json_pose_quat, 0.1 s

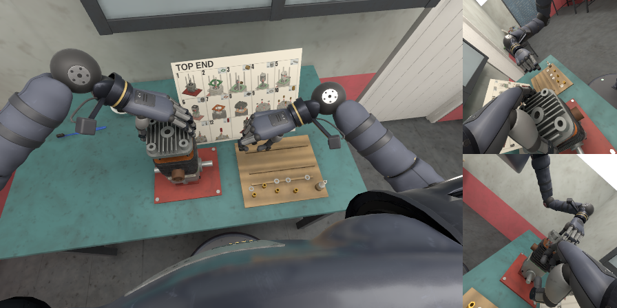R 360 -142 214, 0 42 -91, 1 91 42, 16, tips 17 25 107, 17 69 108, 6 43 74, -10 40 66, -21 39 59. L 435 59 263, -3 1 -100, 16 99 0, 96, tips 16 10 123, 21 -111 120, 4 -110 125, -12 -110 121, -28 -105 102. Base. Head -16 63. Camera 111 -17 732, 43 -12 -89, -27 -96 0
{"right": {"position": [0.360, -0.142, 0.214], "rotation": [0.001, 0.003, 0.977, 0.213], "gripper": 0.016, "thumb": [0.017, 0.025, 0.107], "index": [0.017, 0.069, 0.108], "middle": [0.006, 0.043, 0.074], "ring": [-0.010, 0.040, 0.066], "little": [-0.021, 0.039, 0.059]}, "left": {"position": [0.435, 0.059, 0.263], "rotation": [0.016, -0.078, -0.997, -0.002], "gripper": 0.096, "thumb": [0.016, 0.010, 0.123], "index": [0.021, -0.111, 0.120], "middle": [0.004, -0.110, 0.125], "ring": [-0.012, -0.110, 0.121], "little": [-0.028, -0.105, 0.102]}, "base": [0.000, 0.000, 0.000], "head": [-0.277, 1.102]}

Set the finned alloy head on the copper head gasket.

{"right": {"position": [0.360, -0.142, 0.215], "thumb": [0.018, 0.025, 0.107]}, "left": {"position": [0.434, 0.059, 0.255], "rotation": [0.015, -0.078, -0.997, -0.002], "gripper": 0.091, "thumb": [0.011, -0.027, 0.123], "index": [0.021, -0.084, 0.126], "middle": [0.005, -0.086, 0.126], "ring": [-0.011, -0.092, 0.125]}, "head": [-0.278, 1.102]}
